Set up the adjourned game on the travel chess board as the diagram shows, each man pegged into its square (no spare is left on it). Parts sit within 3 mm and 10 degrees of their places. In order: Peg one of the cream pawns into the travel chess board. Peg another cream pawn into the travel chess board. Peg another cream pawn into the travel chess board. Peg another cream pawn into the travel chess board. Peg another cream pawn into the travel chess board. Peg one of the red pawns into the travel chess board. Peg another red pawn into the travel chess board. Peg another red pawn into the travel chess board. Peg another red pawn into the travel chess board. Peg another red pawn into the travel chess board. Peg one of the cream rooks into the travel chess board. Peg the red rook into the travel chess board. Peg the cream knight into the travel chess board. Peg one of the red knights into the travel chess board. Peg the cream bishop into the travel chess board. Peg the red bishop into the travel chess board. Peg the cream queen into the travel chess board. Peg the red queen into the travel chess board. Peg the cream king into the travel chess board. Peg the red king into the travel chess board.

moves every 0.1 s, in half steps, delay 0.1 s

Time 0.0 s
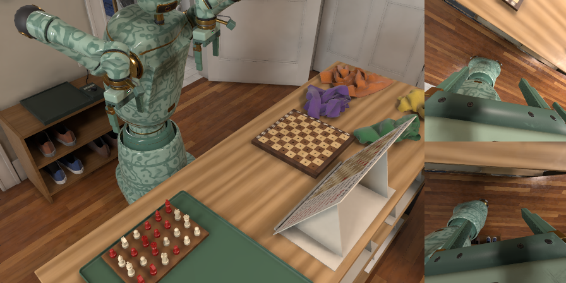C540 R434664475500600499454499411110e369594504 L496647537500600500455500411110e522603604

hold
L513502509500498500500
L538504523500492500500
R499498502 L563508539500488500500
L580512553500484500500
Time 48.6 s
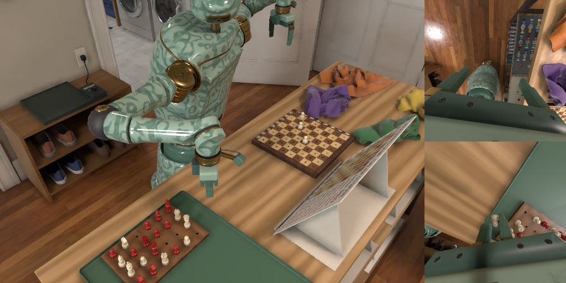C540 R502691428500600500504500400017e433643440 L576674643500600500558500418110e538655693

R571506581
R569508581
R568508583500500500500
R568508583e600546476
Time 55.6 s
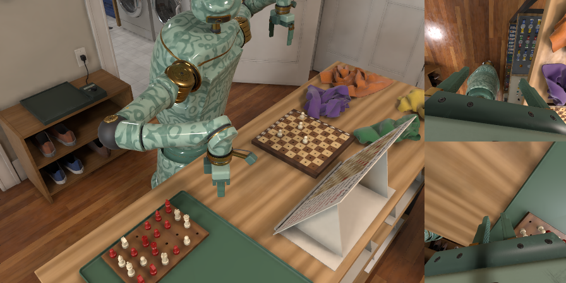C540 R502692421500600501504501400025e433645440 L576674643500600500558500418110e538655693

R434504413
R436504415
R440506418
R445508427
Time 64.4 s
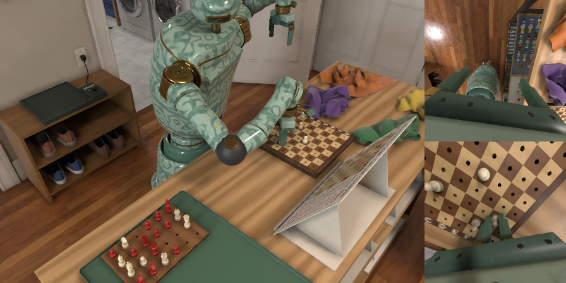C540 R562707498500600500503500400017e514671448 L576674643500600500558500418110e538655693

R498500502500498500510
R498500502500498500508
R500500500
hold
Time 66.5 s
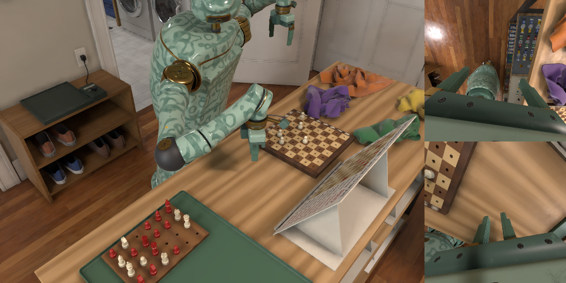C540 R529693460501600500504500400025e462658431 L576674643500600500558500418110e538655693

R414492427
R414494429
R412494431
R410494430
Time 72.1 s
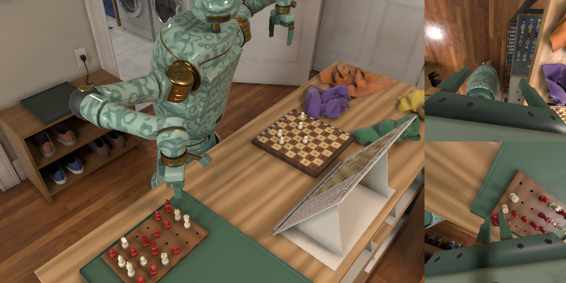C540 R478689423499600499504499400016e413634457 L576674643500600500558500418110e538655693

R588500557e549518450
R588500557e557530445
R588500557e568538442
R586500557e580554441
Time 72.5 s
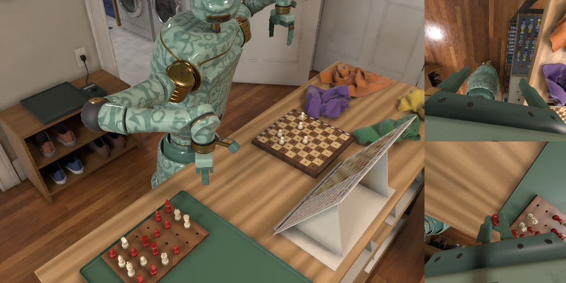C540 R499689437500600500504500400016e428639444 L576674643500600500558500418110e538655693

R586500557
R588502557
R588502557
R585502559
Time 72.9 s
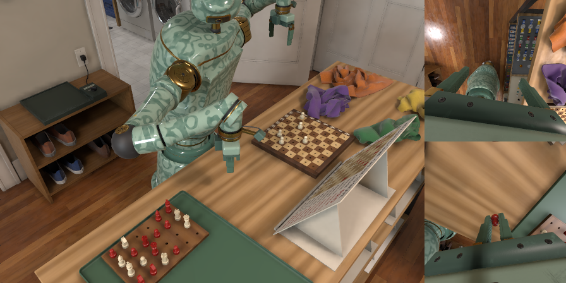C540 R516689448500600500504500400016e444652435 L576674643500600500558500418110e538655693

R585502559e615520482
R585502559e610498491
R586502557e605490499
R586504557
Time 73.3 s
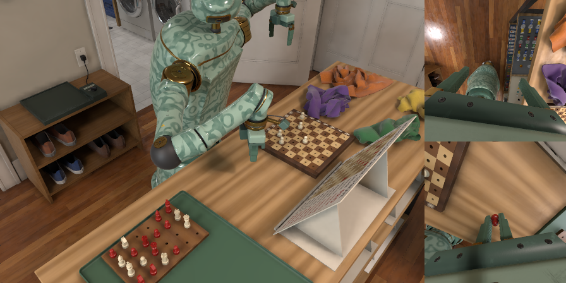C540 R534690461499600500504500400016e470658431 L576674643500600500558500418110e538655693

R586504557
R584504557500500498500
R583506559
R585506559
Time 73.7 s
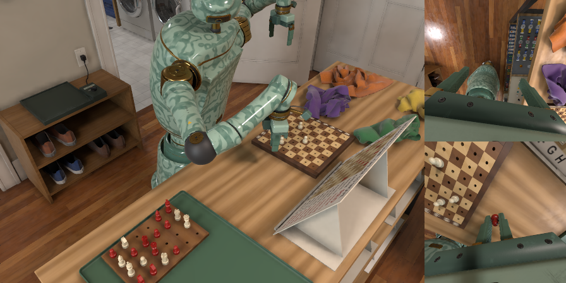C540 R555691475499600500504500400016e498657436 L576674643500600500558500418110e538655693

R586506557e591510544
R586508557e588514551
R585508559e584512557
R585508559e579510562
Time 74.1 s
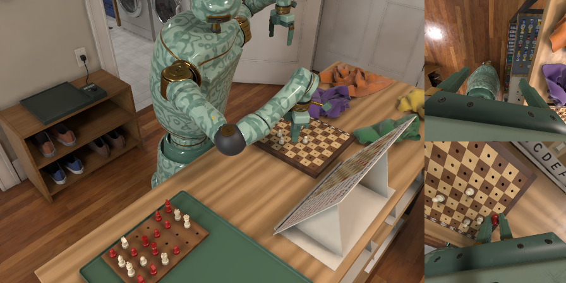C540 R571692486499600500504500400016e513658444 L576674643500600500558500418110e538655693

R585510559e574510568
R586512557e570512573
R586520557e565518581
R586528557e558524588
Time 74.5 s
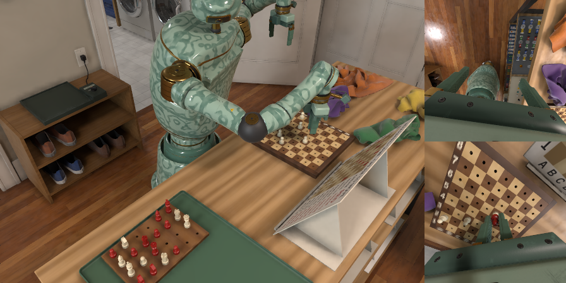C540 R589695500499600500504500400016e530660460 L576674643500600500558500418110e538655693

R580532554e551522591
R572530549499502496500e541516590
R558524537
R541518525500500496500
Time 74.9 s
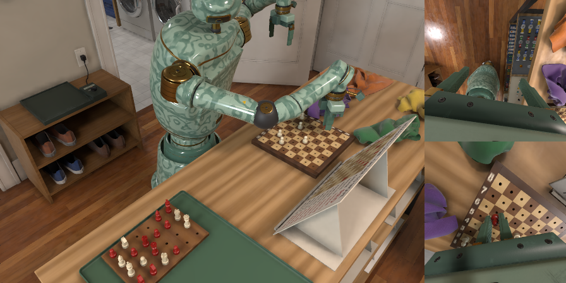C540 R605701512498600500504500400016e542663480 L576674643500600500558500418110e538655693

R523510511
R508504501
hold
hold
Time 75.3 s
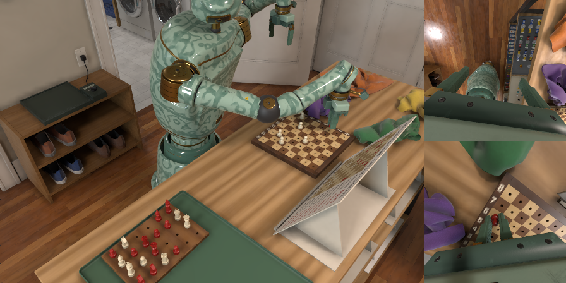C540 R609703514500600500504500400016e544663488 L576674643500600500558500418110e538655693

hold
hold
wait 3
R496500503
R491502507
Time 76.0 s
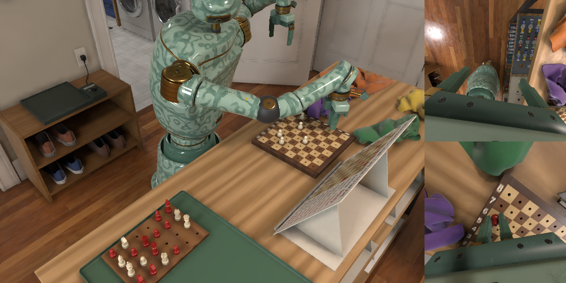C540 R609703514500600500504500400016e544663488 L576674643500600500558500418110e538655693

R493508505
R498514502
R500518500
R498518500
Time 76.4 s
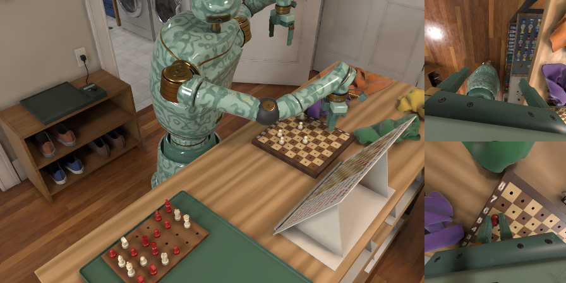C540 R609705515500600500504500400016e544665487 L576674643500600500558500418110e538655693

R498512500
hold
hold
hold
R498502500500500500510
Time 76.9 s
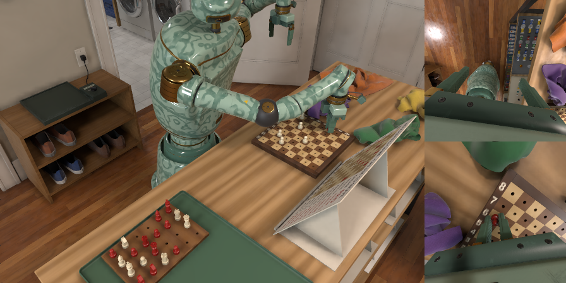C540 R609707515500600500504500400016e543666487 L576674643500600500558500418110e538655693

R498502500500500500508
hold
R500500500
hold
hold
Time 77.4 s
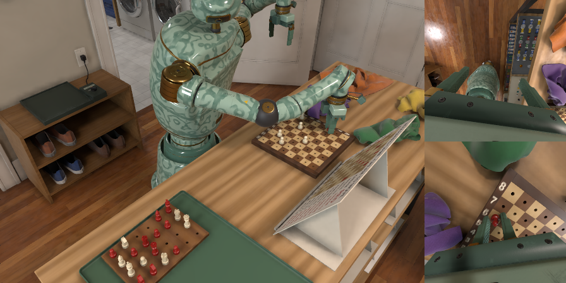C540 R608707515500600500504500400025e543666487 L576674643500600500558500418110e538655693

R500482500
R500466500
R498462500
R494470497
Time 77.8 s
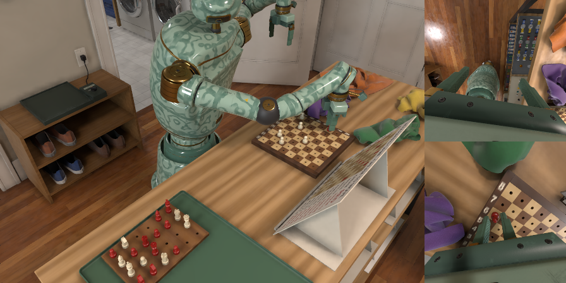C540 R609703515500600500504500400024e544664487 L576674643500600500558500418110e538655693

R476474481
R452478466
R428484447
R413488437e446504401
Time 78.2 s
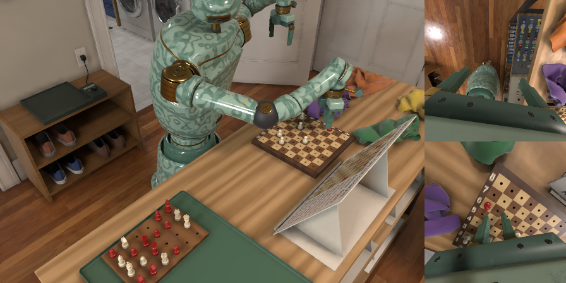C540 R600697508501600500504500400024e539662474 L576674643500600500558500418110e538655693

R407490434e437502404
R407492434e432496413
R408492432e425492418
R407492434501500504500e421492426
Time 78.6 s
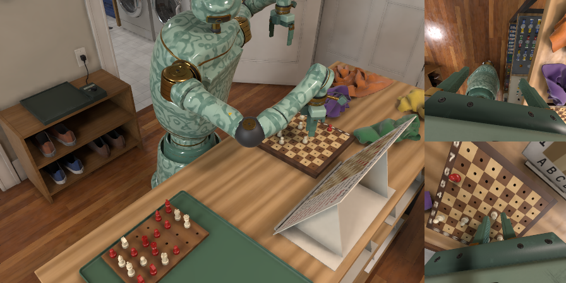C540 R583695495502600500504500400024e528662458 L576674643500600500558500418110e538655693

R409492434e418492433
R410492432e413492439
R410492432e408492446
R408494432e401492453
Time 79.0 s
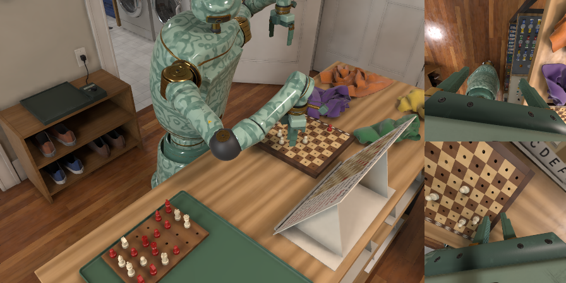C540 R562694479501600500504500400024e505661440 L576674643500600500558500418110e538655693

R409494434e398492461
R407496434e393494469
R409494434e390492476
R409496434e387490484
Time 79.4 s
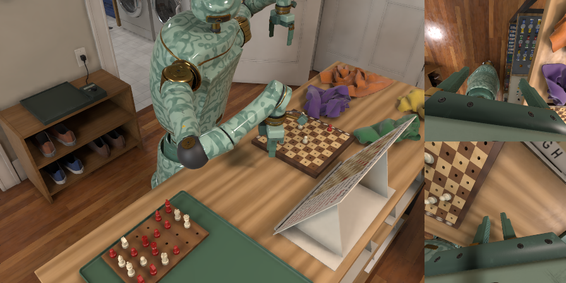C540 R545693466501600500504500400024e488660433 L576674643500600500558500418110e538655693

R409496434e386488494
R410496432
R410498432
R409498434
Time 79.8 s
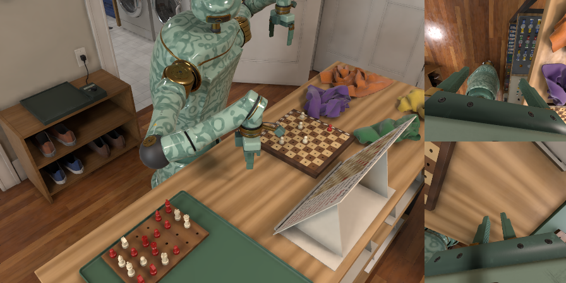C540 R526692452501600500504500400024e462658431 L576674643500600500558500418110e538655693

R409498434
R410498432
R411500435
R411500435
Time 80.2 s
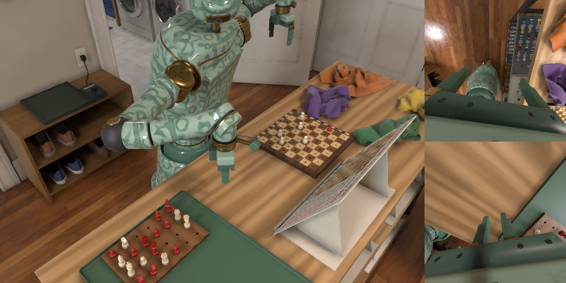C540 R507692437500600500504500400024e438647438 L576674643500600500558500418110e538655693

R411500435e436462548
R411500435e444478545
R411502435e452484542
R411502435e463488536
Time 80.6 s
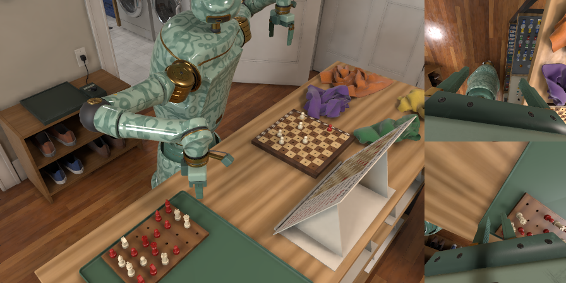C540 R486692421500600500504500400024e419637450 L576674643500600500558500418110e538655693

R417502439e472496527
R426502445e479500520
R441502454e488502513
R458502469
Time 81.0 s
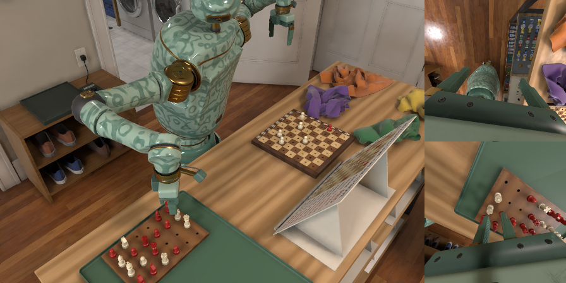C540 R471693409500600500504500400024e415637454 L576674643500600500558500418110e538655693

R480500483
R493500495
hold
hold
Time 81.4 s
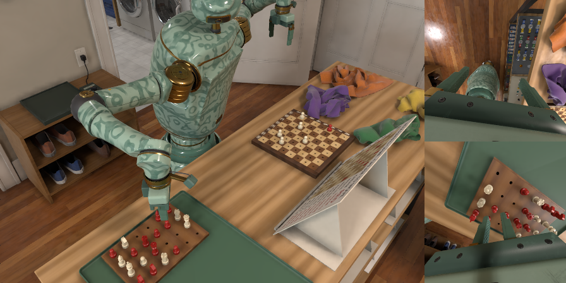C540 R467693406500600500504500400024e414637456 L576674643500600500558500418110e538655693

hold
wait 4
R500522502
R502546502
R502554502
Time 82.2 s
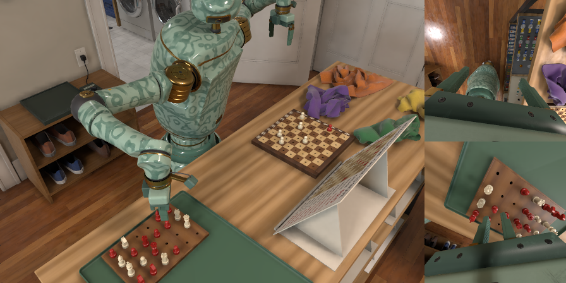C540 R467695407500600500504500400024e414637455 L576674643500600500558500418110e538655693

R500552502
R498540502500500500500
R500526500
R500512500
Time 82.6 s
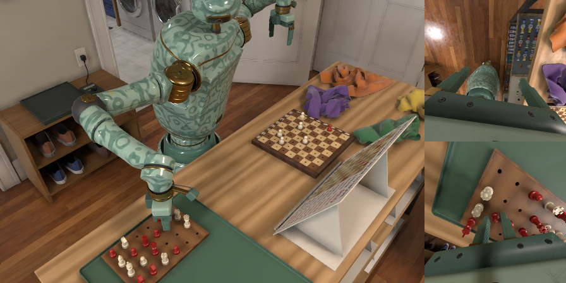C540 R467706407500600500504500400024e414639455 L576674643500600500558500418110e538655693

R498506500e498508500
hold
hold
hold
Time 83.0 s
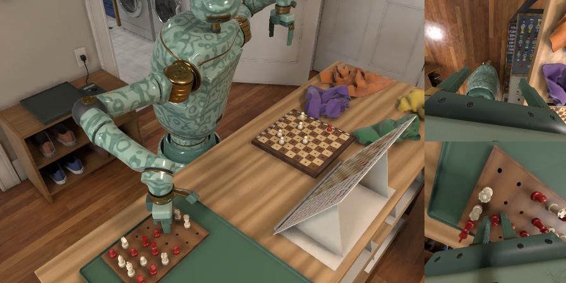C540 R467708407500600500504500400024e414640454 L576674643500600500558500418110e538655693

R500498502500500500476
hold
hold
R500500500
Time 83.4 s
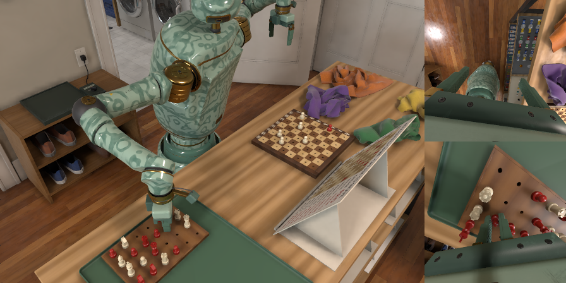C540 R467708407500600500504500400016e414640454 L576674643500600500558500418110e538655693

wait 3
R500486500
R500470500
R500450500
R504438502
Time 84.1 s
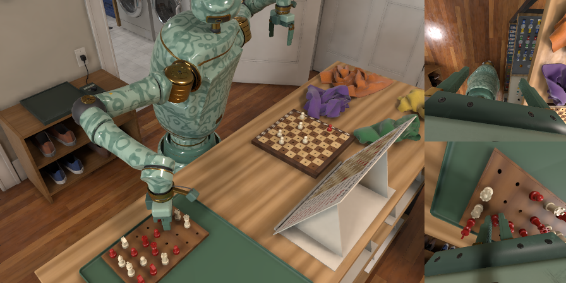C540 R467705407500600500504500400016e414640455 L576674643500600500558500418110e538655693

R524448519
R547470540e509496491
R568486555e516502484
R581490564e525502475
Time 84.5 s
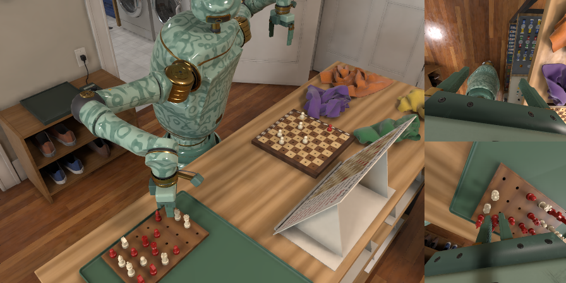C540 R472695411500600499504499400016e415637455 L576674643500600500558500418110e538655693

R586492571e532506468
R588494573
R588496571
R588496569
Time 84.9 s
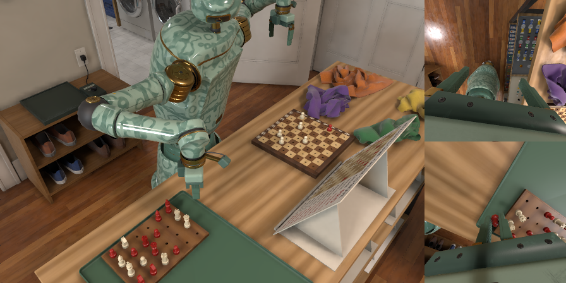C540 R490693426500600499504499400016e422638448 L576674643500600500558500418110e538655693

R588496571
R588496571
R586498569
R586498569
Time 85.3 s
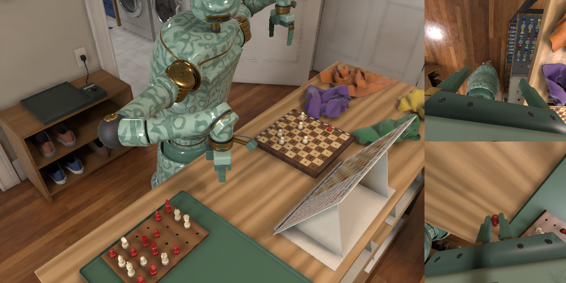C540 R509692441500600500504500400016e438647437 L576674643500600500558500418110e538655693

R588498571
R588498571
R588500571
R588500571e619496501
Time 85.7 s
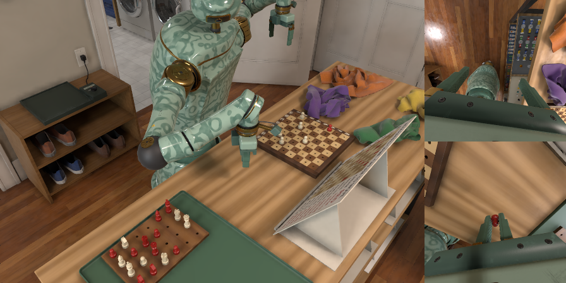C540 R528692457500600500504500400016e464660431 L576674643500600500558500418110e538655693

R586500569
R586500569
R586502571
R588504571
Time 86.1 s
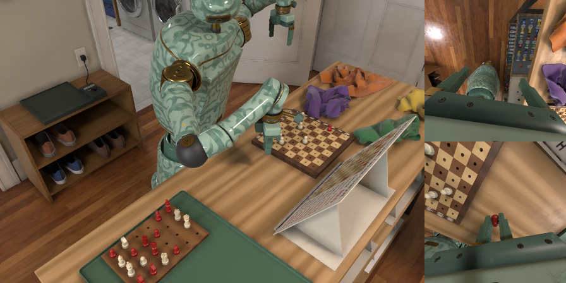C540 R547692472499600500504500400016e490659434 L576674643500600500558500418110e538655693

R588504569e603506547
R588506569e598510554
R586506569500500498500e591508560
R588506569e584508567
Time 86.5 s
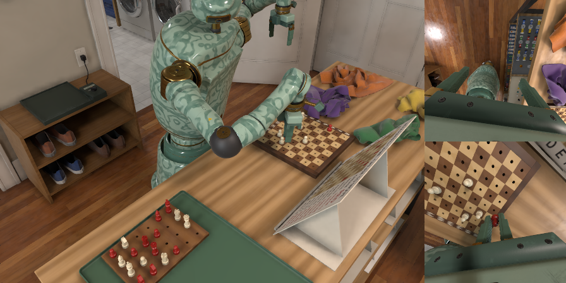C540 R566693488499600500504500400016e513659444 L576674643500600500558500418110e538655693

R588508571e579510574
R586508569e573510580
R583508565500502496500e565510581
R575508558e555510579
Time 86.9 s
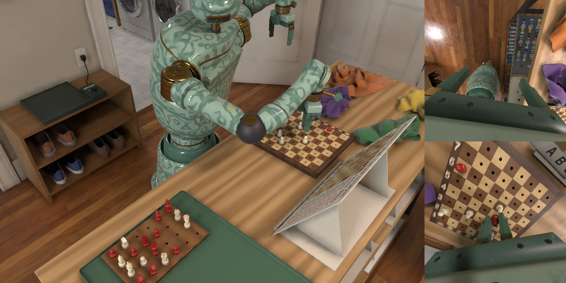C540 R584695504498600500504500400016e531660461 L576674643500600500558500418110e538655693

R559508546
R542506531
R522504515
hold
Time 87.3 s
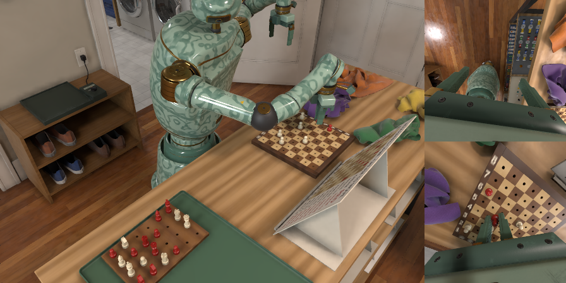C540 R597696514499600499504500400016e540660476 L576674643500600500558500418110e538655693

hold
hold
hold
hold
hold
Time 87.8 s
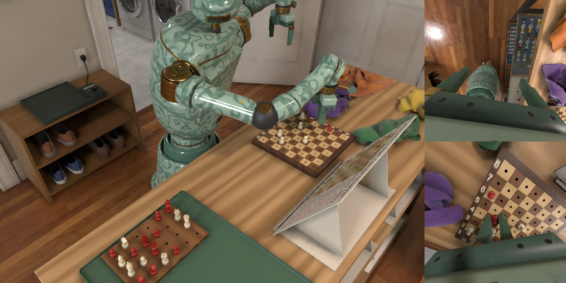C540 R598697515500600500504500400016e540661476 L576674643500600500558500418110e538655693

R500498500
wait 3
R500524500
R500546500
R500542500
